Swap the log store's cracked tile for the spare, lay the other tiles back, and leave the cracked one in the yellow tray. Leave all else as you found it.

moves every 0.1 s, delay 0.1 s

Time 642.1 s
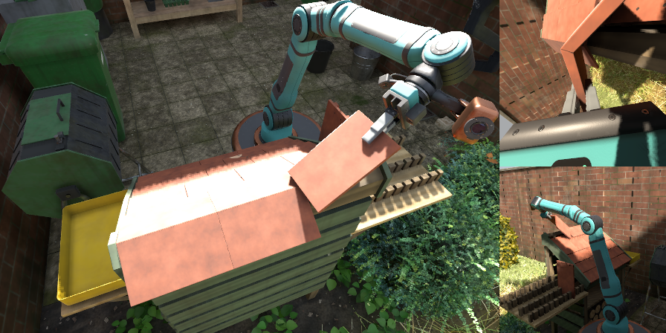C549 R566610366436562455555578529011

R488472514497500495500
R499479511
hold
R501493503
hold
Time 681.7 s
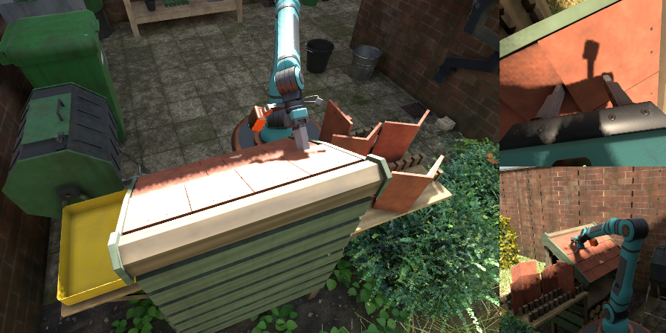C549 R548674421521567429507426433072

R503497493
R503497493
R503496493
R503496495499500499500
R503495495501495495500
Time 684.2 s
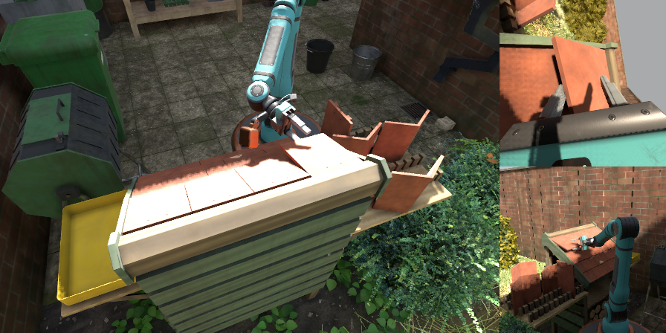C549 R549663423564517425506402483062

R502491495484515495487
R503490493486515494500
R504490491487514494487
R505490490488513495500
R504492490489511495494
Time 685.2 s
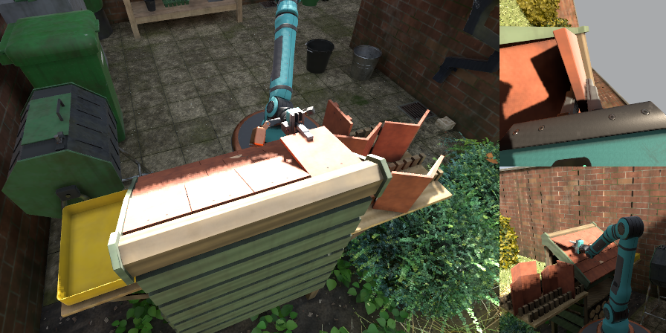C549 R551660416535483408494401516011

hold
hold
R500496503
R498492506
R497486511
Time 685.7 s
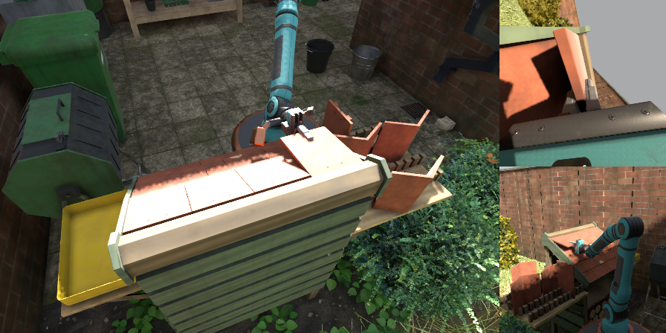C549 R551660417535484408494401515011

R495480514
R494475516497500499500
R495477514
hold
R499494503497500499500
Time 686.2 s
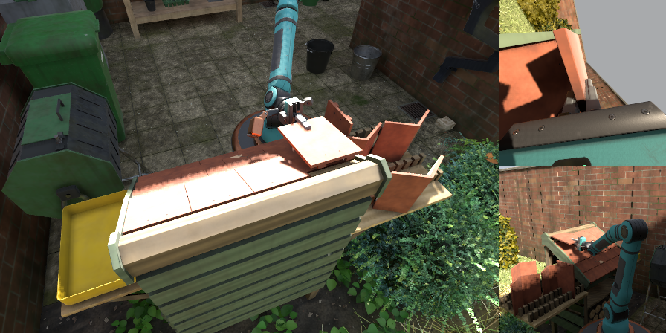C549 R549652422535483408494401516011

hold
hold
R500490508499497500500
R501483516499494502500
R502482524501488505500
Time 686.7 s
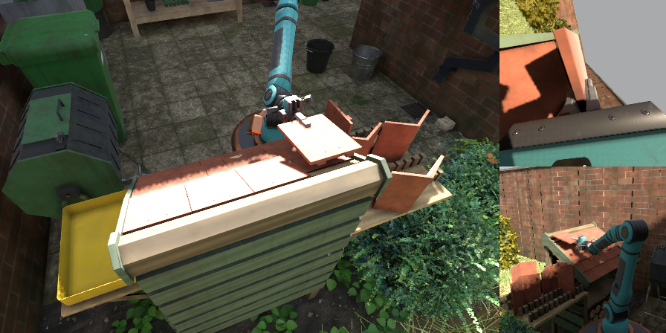C549 R549651423536483408494401516011

R504487529504483508500
R502493530507481510500
R500495531508481510500
R498493533508482509500
R497490535509482509500
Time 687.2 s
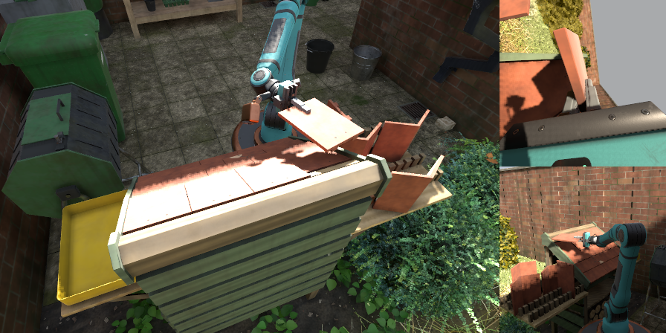C549 R550646436562500421506400505011

R496486537509482510500
R496484539509482511500
R497483540509482511500
R498483542509483511500
R501484542508482511500
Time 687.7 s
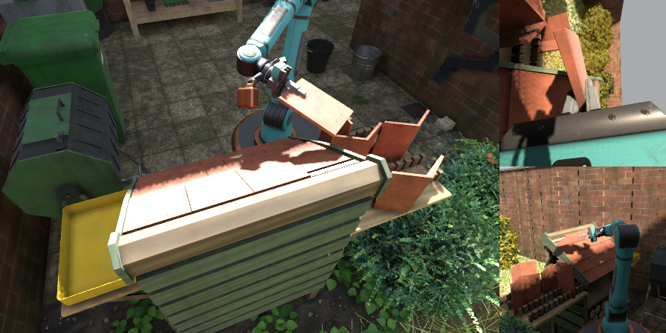C549 R548642455580527447527404491011

R504486541507482511500
R508491539506482512500
R511496537505482513500
R514501535504481514500
R515507530504481514500
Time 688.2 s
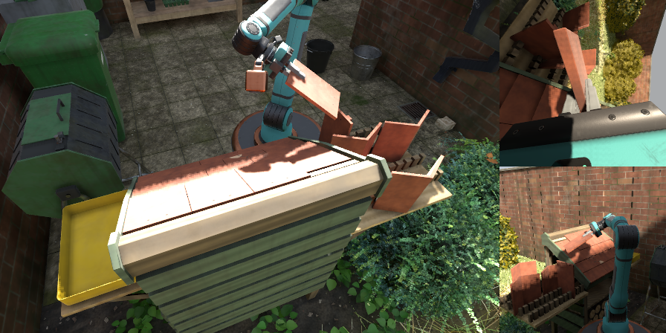C549 R549638474582553478552415490011

R515514524503482514500
R514522518501483515500
R513530511500484516500
R511537505499485517500
R508544498498486518500
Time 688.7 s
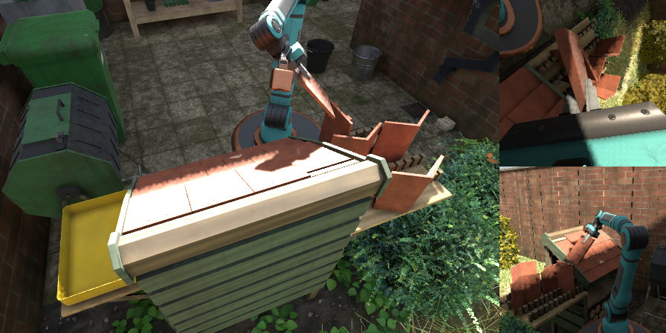C549 R556648485565576504575435505011

R506549494497487519500
R505553489495487519500
R504554487494488518500
R503547488495490513500
R503536492496493508500
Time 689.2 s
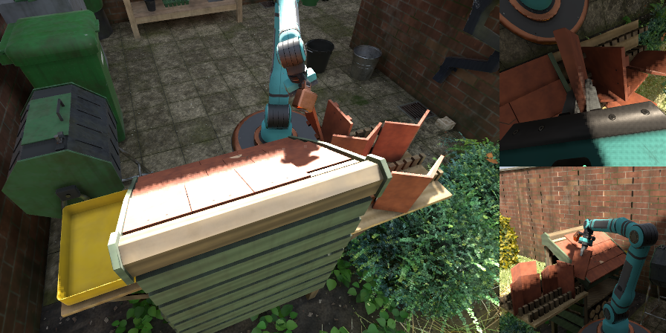C549 R558673481534594509590465527011

R502524496498496504500
R501515499499498502500
R500507500
hold
hold
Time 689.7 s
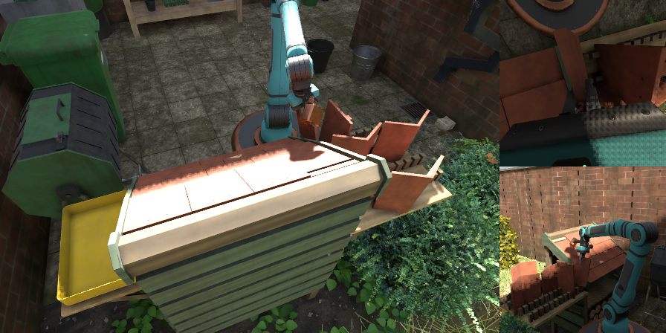C549 R559686478524597507590475535011

hold
R500501503502500500500
R499507505503500500500
R499511504503500500500
R498512502
R493507499
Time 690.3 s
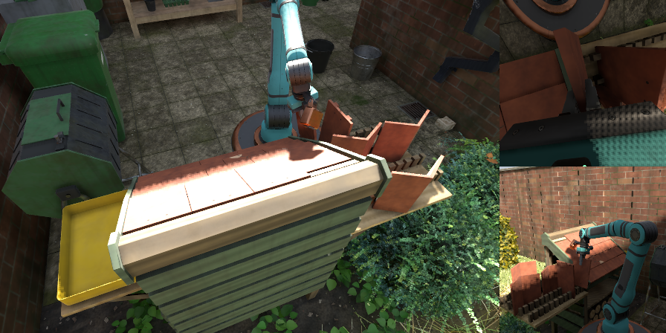C549 R559689479524597510590474534011

R490502497500500501500
R497501499497500507500
R509500503495500512500
R517500507493500517500
R520501508493500518500
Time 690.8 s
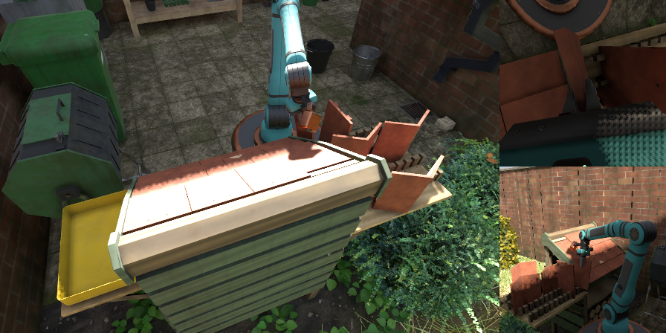C549 R558692479520598509591478535011

R518504507493500515500
R514507505495500511500
R509516503
R506522502
R503522502
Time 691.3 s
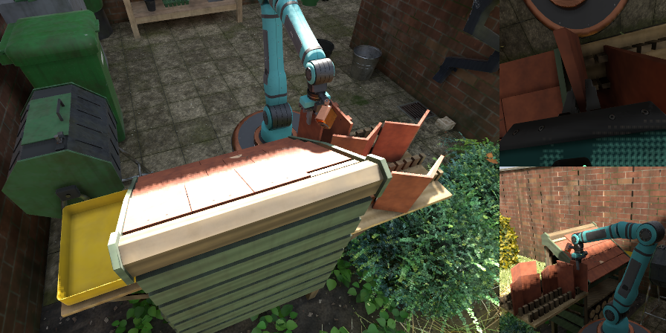C549 R566696482502600501594498535011

R502516502
R501507502
hold
R501499501500500500500
hold
